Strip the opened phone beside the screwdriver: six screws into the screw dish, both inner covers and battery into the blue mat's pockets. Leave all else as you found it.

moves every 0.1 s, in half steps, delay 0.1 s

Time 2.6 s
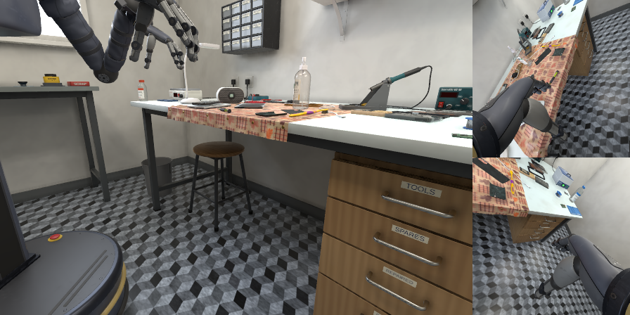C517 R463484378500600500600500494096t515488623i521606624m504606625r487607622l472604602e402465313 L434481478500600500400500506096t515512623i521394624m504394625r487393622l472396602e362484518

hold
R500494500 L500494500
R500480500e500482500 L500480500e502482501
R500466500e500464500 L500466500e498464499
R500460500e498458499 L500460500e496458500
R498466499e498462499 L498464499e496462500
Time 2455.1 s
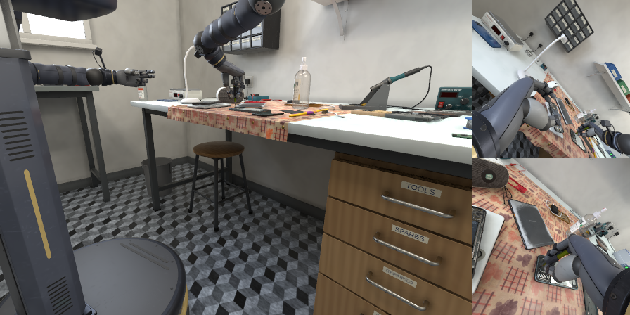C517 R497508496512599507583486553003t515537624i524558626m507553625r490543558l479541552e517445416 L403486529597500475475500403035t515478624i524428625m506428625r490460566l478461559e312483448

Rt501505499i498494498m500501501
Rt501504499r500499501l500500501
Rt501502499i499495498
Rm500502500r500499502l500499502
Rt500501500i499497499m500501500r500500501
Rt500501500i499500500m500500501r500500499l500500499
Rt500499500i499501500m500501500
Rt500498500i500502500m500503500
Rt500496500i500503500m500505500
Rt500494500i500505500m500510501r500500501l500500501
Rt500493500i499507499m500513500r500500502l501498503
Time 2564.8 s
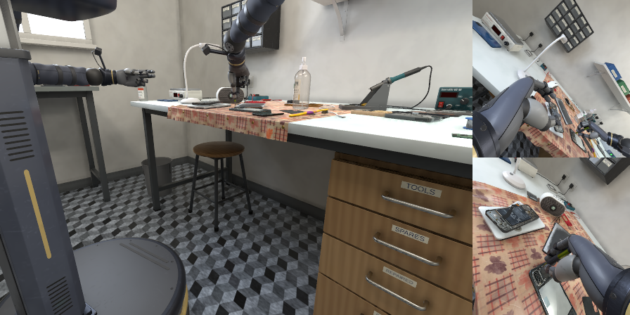C517 R497508497501599515509485598003t515538623i524557625m506555624r490542556l478541551e527432399 L403486529597500475475500403035t515478624i524428625m506428625r490460566l478461559e312483448

R504514498499482502500
R504514498497484501500
R504514498498490499500
hold
R502514497
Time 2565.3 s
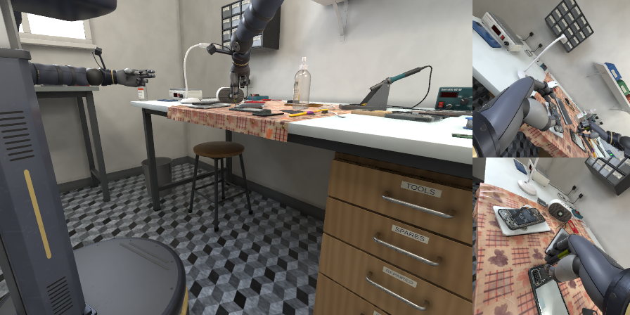C517 R498508497498599515495485599003t515538623i524557625m506555624r490542556l478541551e528427400 L403486529597500475475500403035t515478624i524428625m506428625r490460566l478461559e312483448

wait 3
Rt500508497i499495498m500498499
Rt501500500i500499500m500499500
Rt500498500i500502500m500501500
Rt500498500i500503500m500503500
Rt500497500i500504500m500504500
R502514497497500501500t500494500i500506500m500508500r500499502l500499502
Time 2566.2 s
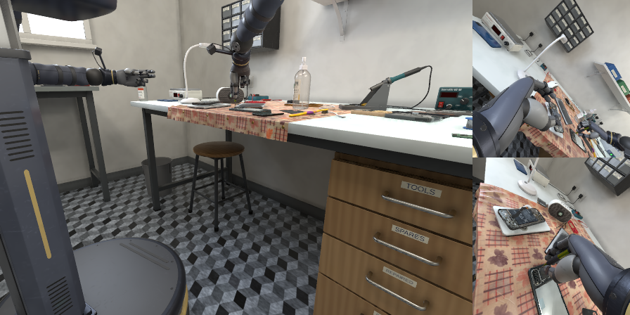C517 R498508497499599515495485599009t515535624i524560625m506558624r490542556l478541551e528428400 L403486529597500475475500403035t515478624i524428625m506428625r490460566l478461559e312483448

Rt500494500m500507501r500497503l501497503
Rr500499506l500498505
Rt500497500r500499504l500499503
Rr500500503l500500502
Rr500500502l501500502
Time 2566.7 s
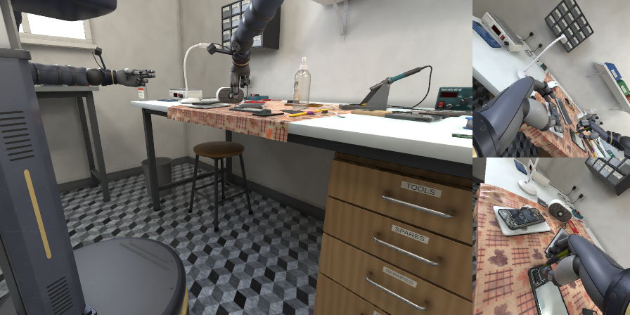C517 R498508497498599515495485599022t515528624i524565625m506565625r490540562l478539556e528427400 L403486529597500475475500403035t515478624i524428625m506428625r490460566l478461559e312483448

R501512498r500500502
R501512498497510501500r500500502
R499510497497530501500r500500502l500500502
R498510496498550499500r500500502
R498510499498570499500e481556514
R497510501500582500500e473554538
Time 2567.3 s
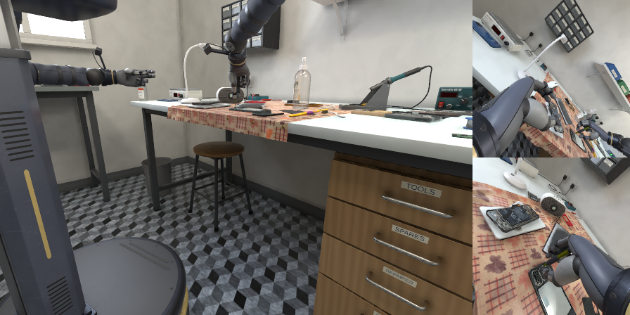C517 R498508497501599514516485598022t515528624i524565625m506565625r490540565l479539559e527434399 L403486529597500475475500403035t515478624i524428625m506428625r490460566l478461559e312483448

R496510500500586500500e466554552
R496510500498586499500e459552564
R497510501498586499500e451550573
R496510502498586499500e444544576
R496510502497584501500e440540575
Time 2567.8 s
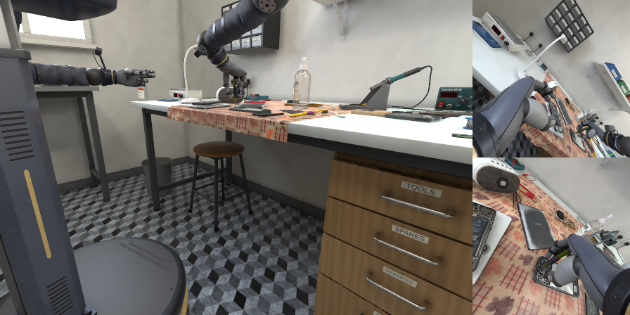C517 R497508497511599510581485557022t515528624i524565625m506565625r490540566l479539559e518447413 L403486529597500475475500403035t515478624i524428625m506428625r490460566l478461559e312483448

R496510502497576501500e442534565
R496510502497562501500
R497510501498540499500
R499510497498518499500
hold
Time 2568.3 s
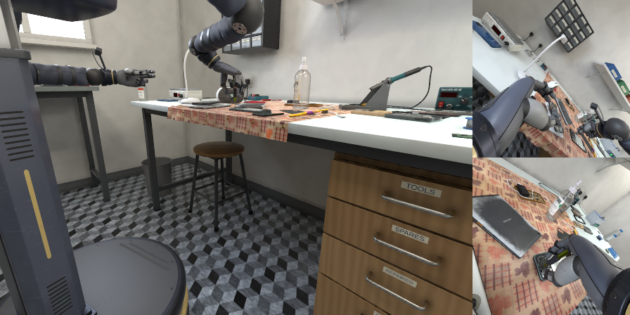C517 R496508498514599502599486500022t515528624i524565625m506565625r490540566l479539559e505454428 L403486529597500475475500403035t515478624i524428625m506428625r490460566l478461559e312483448

hold
hold
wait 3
Rt500503500i500496500m501496500
hold
Ri500496500m500496500
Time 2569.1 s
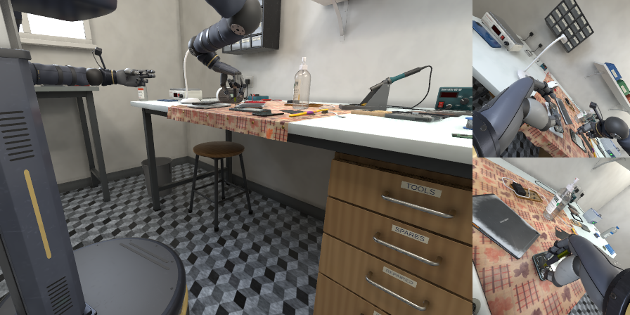C517 R496508498515599501599485498021t515528624i524565625m506565625r490540566l479539559e504454428 L403486529597500475475500403035t515478624i524428625m506428625r490460566l478461559e312483448

Rt500503501i500495500m500495500
hold
Rt500503500i500495500m500495500
Rt500505500i499500500m500497500
Rt500502500i499499500m500499500
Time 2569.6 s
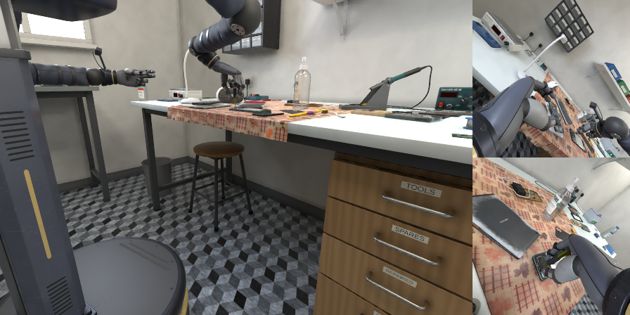C517 R497508498515599501599485498010t516533625i524559626m507558625r490540566l479539559e504454428 L403486529597500475475500403035t515478624i524428625m506428625r490460566l478461559e312483448

Rt500505499i499497499m500498499r500500499
Rt501510496i499493498m499495497r500500497l501501498
Rt501517493i498490496m499492495
Rt501515494m499492496r500500497l501500497
R501510498t501515494i498490496r500500497l500500498
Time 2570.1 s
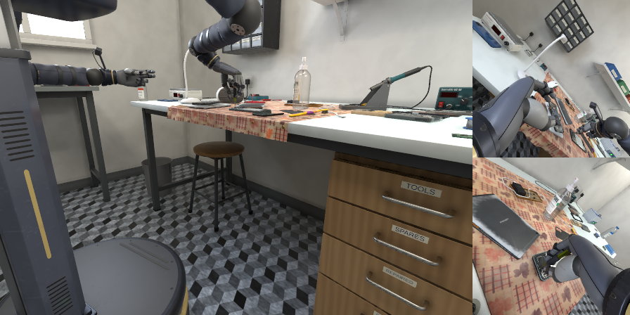C517 R497508498515599501599485498004t516537624i524558626m506556624r490540563l479540558e504454428 L403486529597500475475500403035t515478624i524428625m506428625r490460566l478461559e312483448

R501512498l500500498
R502514497499496502500m500495498r500500497l500500498
R502514497499492502500l500501498
R502514497499488502500i498489496r500501497l500501498
R502514497497482501500
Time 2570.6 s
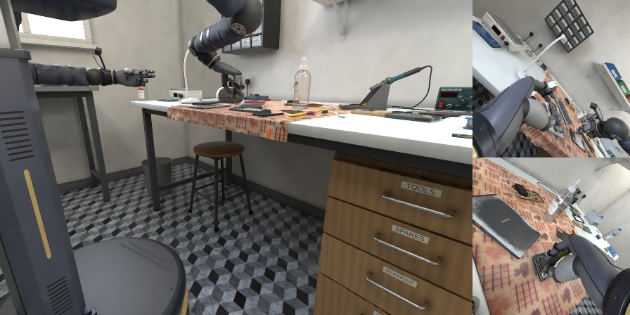C517 R497508498515599502599485501003t516538623i523557625m505554624r490540559l479540554e505454428 L403486529597500475475500403035t515478624i524428625m506428625r490460566l478461559e312483448

R500514496497478501500l500501498
R500514496499476502500t501516494r499501498
R502514494499470502500
R502514494497466501500e526486474
R503514495497464501500r500502499l500501499e527482472
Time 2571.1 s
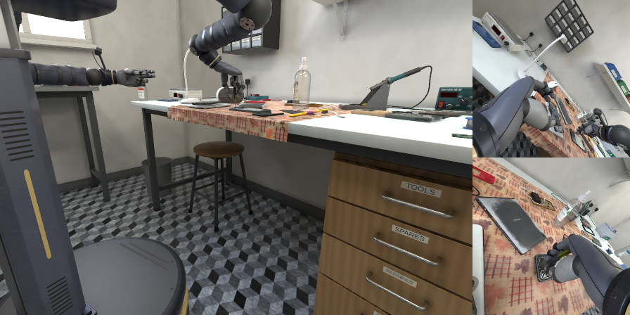C517 R497508497514599505596485525003t515538623i524557625m505554624r490541556l478541552e509453422 L403486529597500475475500403035t515478624i524428625m506428625r490460566l478461559e312483448

R503514495497462501500
R503514495499460502500
R503514495499460502500
R503514495497460501500
R503514495497460501500
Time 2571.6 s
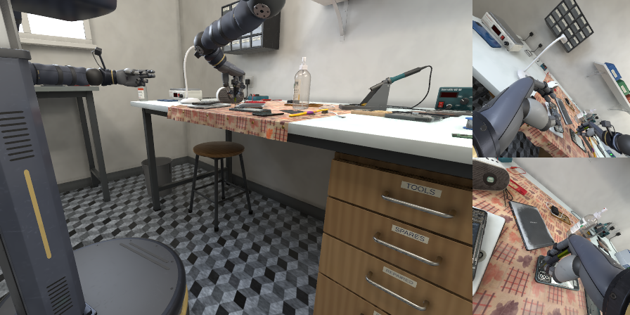C517 R497508497511599510581485557002t515538623i524557625m505553624r490543556l478542551e517448414 L403486529597500475475500403035t515478624i524428625m506428625r490460566l478461559e312483448

R503514495497460501500m500497499e522478466
R503514495497458501500e521476468
R503514495499458502500e519480467
R503514495499460502500e518480469
R505514496498460499500
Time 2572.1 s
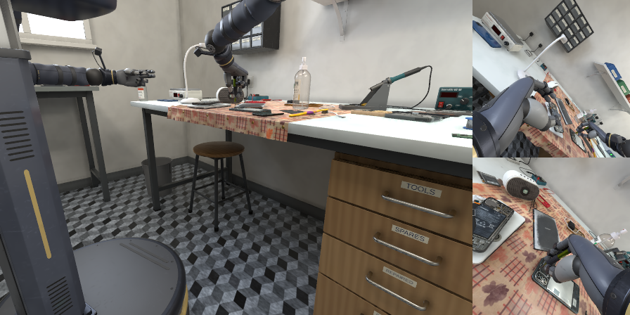C517 R497508497507599513553485583003t515538623i524557625m505554624r490543556l478542551e523441405 L403486529597500475475500403035t515478624i524428625m506428625r490460566l478461559e312483448

R505514496498460499500
R505514496499462502500
R505514496499462502500
R505514496497464501500
R504514498497470501500
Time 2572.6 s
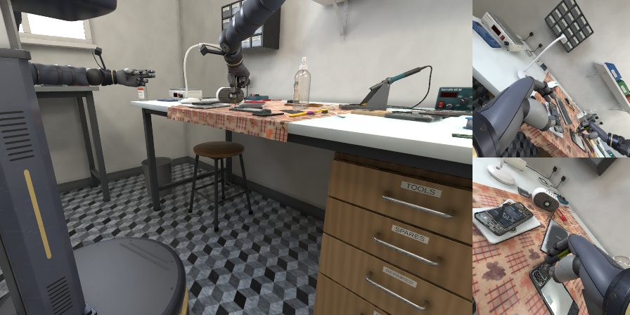C517 R497508497502599515520485597003t515538623i524557625m505554624r490543556l478542551e526435399 L403486529597500475475500403035t515478624i524428625m506428625r490460566l478461559e312483448

R504514498497474501500
R504514498498478499500
R504514498498482499500
R504514498497484501500
R504514498499490502500
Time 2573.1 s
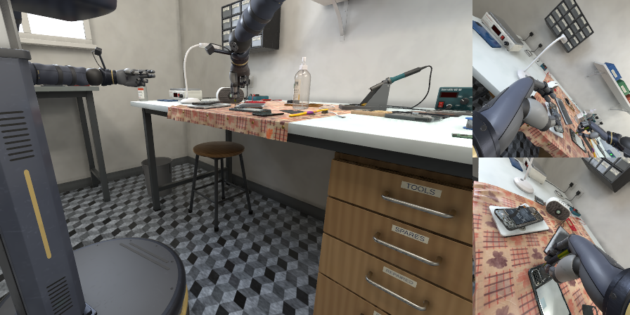C517 R498508497499599515499485599003t515538623i524557625m505554624r490543556l478542551e528430399 L403486529597500475475500403035t515478624i524428625m506428625r490460566l478461559e312483448

Rt501515495i498488496
R502514497498498499500
hold
hold
hold
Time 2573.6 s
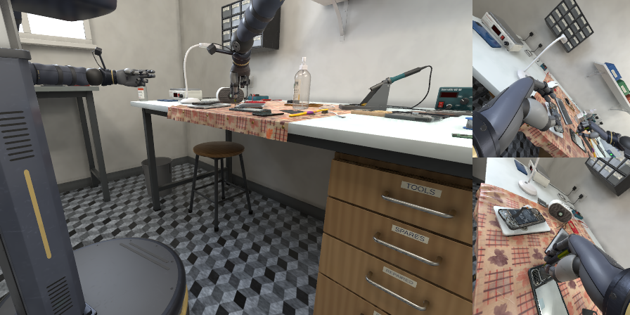C517 R498508497498599515495485599002t515538624i524556625m505554624r490543556l478542551e528428399 L403486529597500475475500403035t515478624i524428625m506428625r490460566l478461559e312483448

hold
Rt502514495i497490496m501497499
Rt502512496i497491496m500498499
Rt501505499i499496499m500499500
Rt500499500i501500500m499500500
Rt500498500i500502500m500502500
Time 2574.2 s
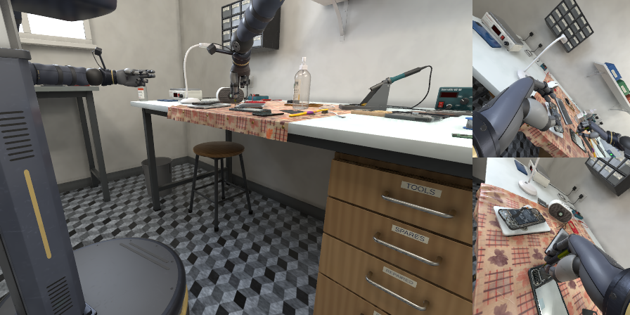C517 R498508497498599515495485599003t514537624i524556625m506554625r490543556l478542551e528428399 L403486529597500475475500403035t515478624i524428625m506428625r490460566l478461559e312483448

Rt500497500i500503500m500503500
Rt500496500i500504500m500505500
Rt500493500i500508499m500510500r500498504l501498502
Rl500499502
Ri499505500m501505501r500498507l500499504
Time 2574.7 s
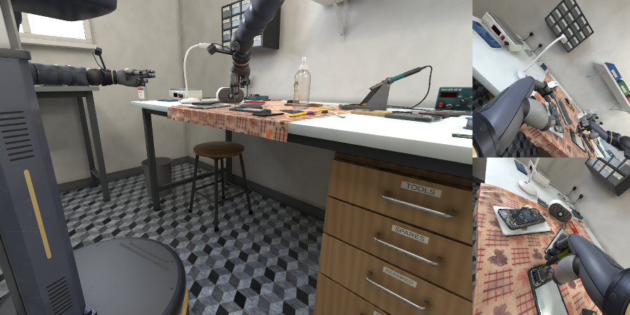C517 R498508497498599515495485599014t514532624i525561625m505560625r490543556l478542551e528428399 L403486529597500475475500403035t515478624i524428625m506428625r490460566l478461559e312483448

Ri499501501l500499503
Rt501499500r500499504l501498505
R502512497i500499500r500500502
R502512497497502501500r500500502l501499503
R499512497497516501500r500500502e497516498
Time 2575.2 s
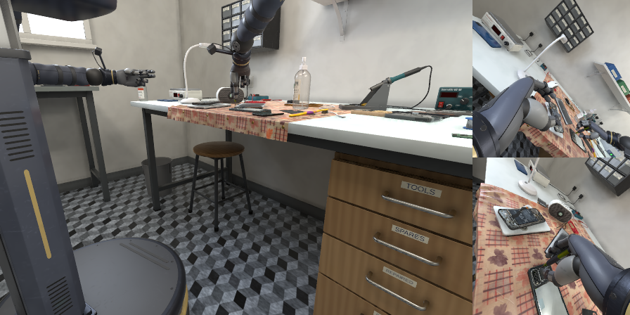C517 R498508497498599515495485599022t515528624i524566626m506565625r490540564l479539557e528428399 L403486529597500475475500403035t515478624i524428625m506428625r490460566l478461559e312483448

R498510499497536501500l500500501e492536497
R497510498498558499500l500500501e486552503
R497510498498576499500e478560519
R497510501500584500500e470558540
R496510502500584500500e463554557
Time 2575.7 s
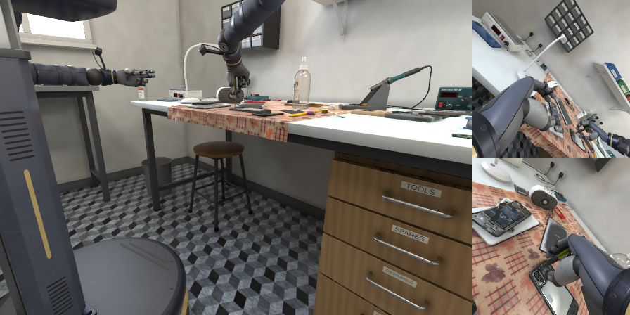C517 R498508497504599514535486593022t515528624i524565625m506565625r490540566l479539559e525437401 L403486529597500475475500403035t515478624i524428625m506428625r490460566l478461559e312483448

R494510501498584499500e457550567
R496510500498586499500e450548575
R497510501498586499500e442544575
R496510502497584501500e437540571
R496510502497572501500e442532560
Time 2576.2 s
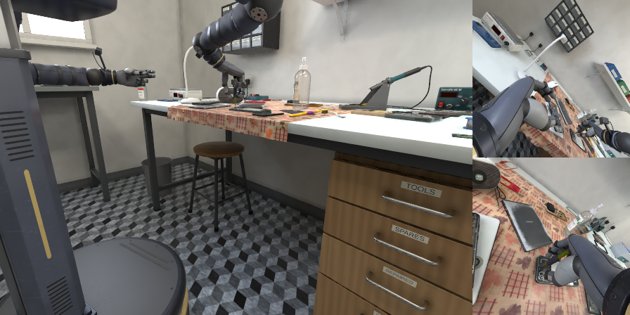C517 R497508497513599508591485539022t515528624i524565625m506565625r490540566l479539559e514450418 L403486529597500475475500403035t515478624i524428625m506428625r490460566l478461559e312483448

R497510501497556501500e454522546
R500510500498534499500
hold
hold
hold
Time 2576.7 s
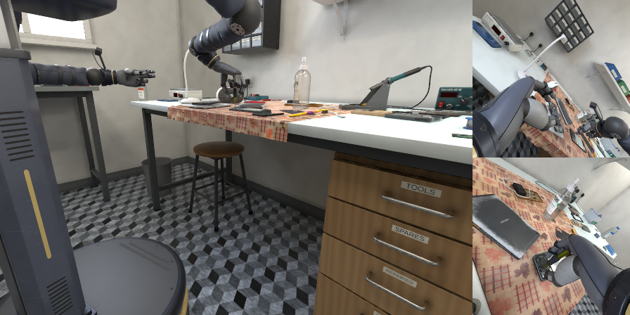C517 R497508498515599501599485498022t515528624i524565625m506565625r490540566l479539559e504454428 L403486529597500475475500403035t515478624i524428625m506428625r490460566l478461559e312483448

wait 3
R499510497499500502500
Rt500503501i500495500m500495500
hold
Rt500504500i500494500m500494500
Rt500506500i500494500m500494500
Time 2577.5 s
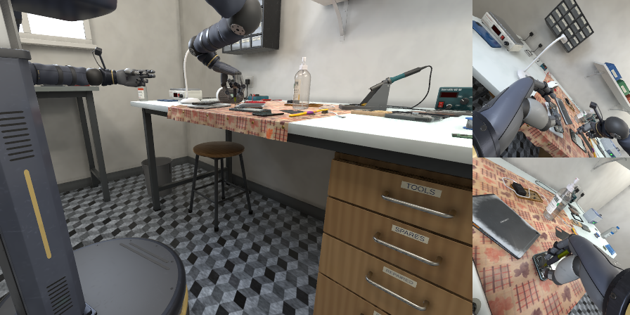C517 R496508498515599501599485498016t515530625i524561626m506561626r490540566l479539559e504454428 L403486529597500475475500403035t515478624i524428625m506428625r490460566l478461559e312483448

Rt500506500
Ri500499500m500499500
Rt500502499i499497499m500498499
Rt500506497i499495498m500495497r500500499l500500499
Rt501511495i498492497m499493496r500500497l501500497
Rt502515494i498490496m499491495
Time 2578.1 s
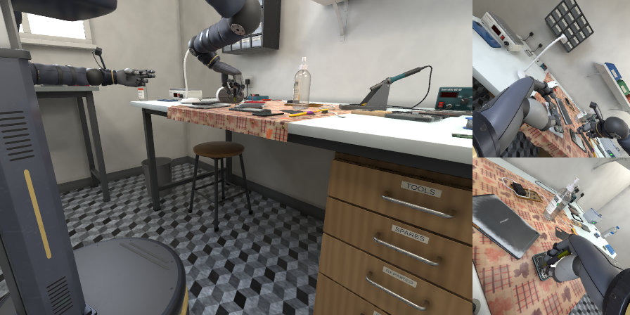C517 R497508498515599501599485498006t515536624i524558626m506557626r490540566l479539559e504454428 L403486529597500475475500403035t515478624i524428625m506428625r490460566l478461559e312483448

Rt502515495m499492497r500500497l501501497
R501512498r500500497l501501497
Ri498490497m500494498
R502514497499494502500t501515495r500500497l500500498
R502514497499490502500r500500497l500500498
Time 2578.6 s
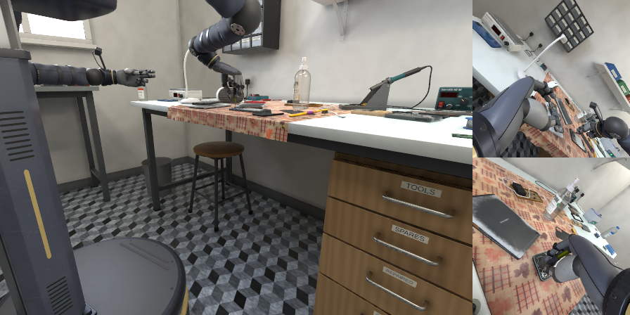C517 R497508498515599501599485498002t515538623i524556625m505554624r490540561l480540555e504454428 L403486529597500475475500403035t515478624i524428625m506428625r490460566l478461559e312483448

R500514496497484501500
R500514496497480501500
R502514497499476502500t501513495i497492497m500494497r500501498l500501499
R503514495499474502500t501512495
R502514494497470501500i498493497m500495497l500501499
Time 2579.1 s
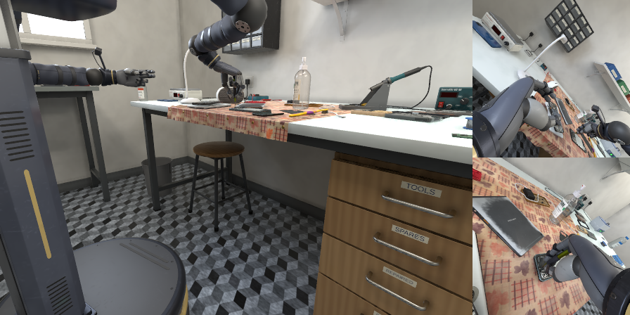C517 R497508498514599504598485513002t515538624i524556626m506554625r490540558l479540552e508453425 L403486529597500475475500403035t515478624i524428625m506428625r490460566l478461559e312483448

R502514494497464501500t501512496r499501499l500501499
R503514495497462501500t501514495i498491497m500494498e528484468
R503514495499460502500t501515494m500494497r499502499e528482468
R503514495499460502500t501516494i498490496m500493497e527484465
R503514495497460501500e526484464
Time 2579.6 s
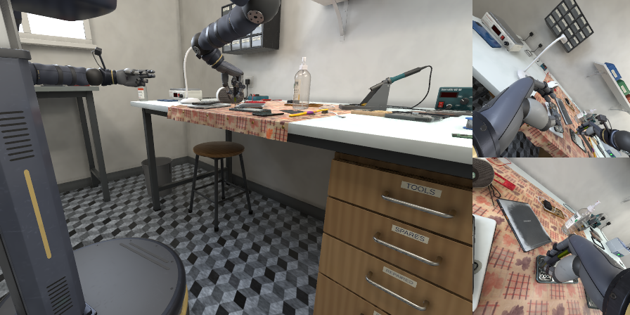C517 R497508497513599508588485545002t516538623i524556626m506554624r490542556l478542551e515449417 L403486529597500475475500403035t515478624i524428625m506428625r490460566l478461559e312483448

R503514495497460501500e523482465
R503514495499460502500i497492497
R503514495499460502500
R503514495498460499500
R503514495498460499500t501515495m499494497
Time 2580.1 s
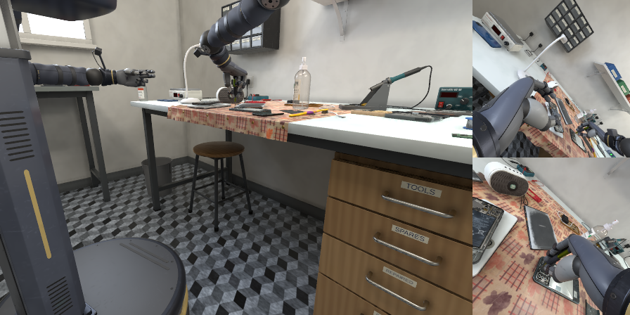C517 R497508497509599512566485574002t516538623i524556625m506554624r490543556l478542551e521444407 L403486529597500475475500403035t515478624i524428625m506428625r490460566l478461559e312483448

R503514495497458501500
R505514496497458501500e516476475
R505514496499460502500e513476480
R505514496499462502500t500514495e511478483
R505514496497464501500t500513495i498492497m500495498e509478489
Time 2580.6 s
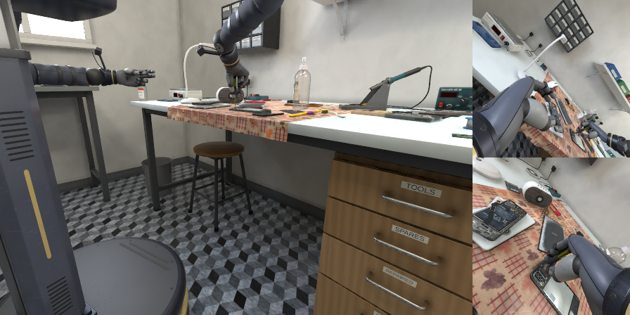C517 R497508497504599515533485593002t516538624i524556626m505554624r490543556l478542551e525438400 L403486529597500475475500403035t515478624i524428625m506428625r490460566l478461559e312483448

R505514496497468501500e506482494
R505514496498472499500e506480499
R505514496498476499500
R504514498497480501500
R504514498497482501500
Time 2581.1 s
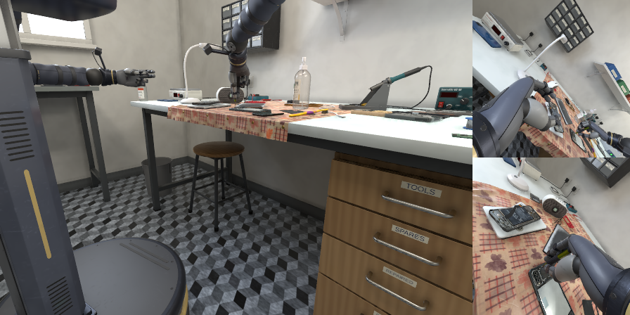C517 R497508497500599515505485599002t515538624i524556626m505554625r490543556l478542551e528431399 L403486529597500475475500403035t515478624i524428625m506428625r490460566l478461559e312483448

R504514498497486501500
hold
R502514497500498500500
hold
hold
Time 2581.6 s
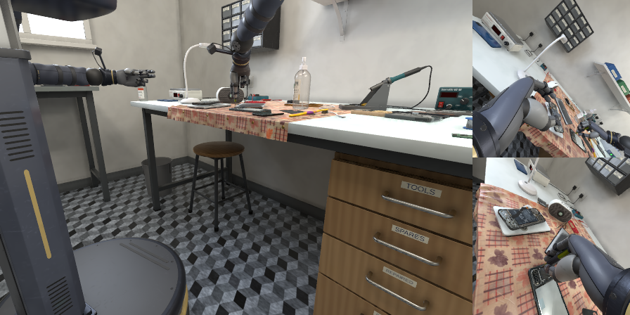C517 R498508497498599515495485599002t515538624i524556626m505554625r490543556l478542551e528428400 L403486529597500475475500403035t515478624i524428625m506428625r490460566l478461559e312483448

R504514498
hold
Rt500510497i499494498m500496498
Rt500503499i500498499m500499499
Rt500499500i500501500m500501500
Rt500498500i499502500m500502500
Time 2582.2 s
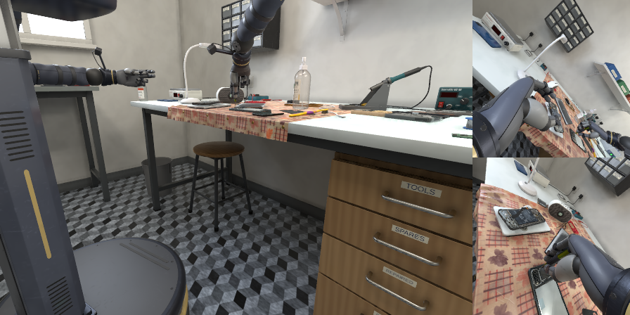C517 R498508497498599515495484599003t516537624i525557626m505554625r490543556l478542551e528428400 L403486529597500475475500403035t515478624i524428625m506428625r490460566l478461559e312483448

Rt500497500i499503500m500503500
Rt500496500i500504500m500505500
Rt500492500i500508499m500511500r500500503l500500503
Rt500494501i500507500m501509501r500499504l500499503
Ri500504500m501505501r500498507l501498506
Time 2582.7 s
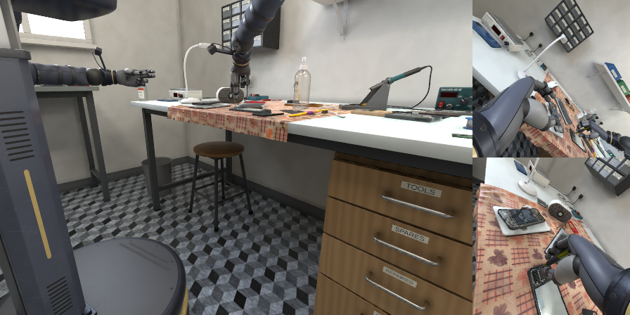C517 R498508497498599516495484599018t515530624i524564625m505563624r490542558l478541552e528428399 L403486529597500475475500403035t515478624i524428625m506428625r490460566l478461559e312483448

Rr500499504l500499503
Rr500501503l500500503
R501512498r500500502l500500502
R501512498497504501500r500500502
R499512497497520501500
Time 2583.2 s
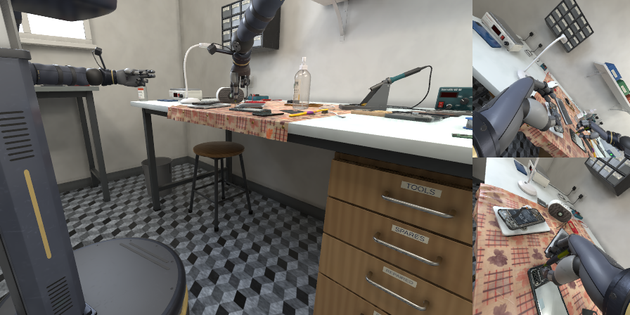C517 R498508497498599515495485599023t515528625i524566625m506566625r490541564l478540558e528428400 L403486529597500475475500403035t515478624i524428625m506428625r490460566l478461559e312483448

R498510496497540501500r500500501l501500501
R498510496498562499500r500499501
R496510500498578499500e477558525
R496510500498584499500r500499501l500499501e471550548
R496510502498584499500e463550562
